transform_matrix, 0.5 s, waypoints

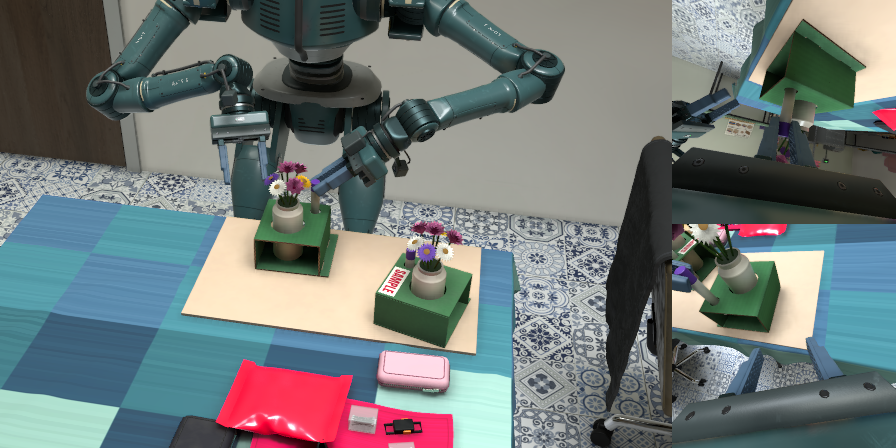R 412 -57 77, 66 25 -71, 35 -94 0, 60. L 486 99 125, 28 -78 -56, 94 34 0, 15. Camera 1734 291 962, -80 -10 -59, -15 99 3
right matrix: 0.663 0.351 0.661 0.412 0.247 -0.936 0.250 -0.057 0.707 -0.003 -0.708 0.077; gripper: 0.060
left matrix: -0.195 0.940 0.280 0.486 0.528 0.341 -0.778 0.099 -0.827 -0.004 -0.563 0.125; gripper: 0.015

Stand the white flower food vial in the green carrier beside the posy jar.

right matrix: 0.662 0.349 0.663 0.412 0.245 -0.937 0.249 -0.056 0.708 -0.002 -0.706 0.077
left matrix: -0.196 0.940 0.280 0.487 0.535 0.342 -0.772 0.099 -0.822 -0.001 -0.570 0.096; gripper: 0.010
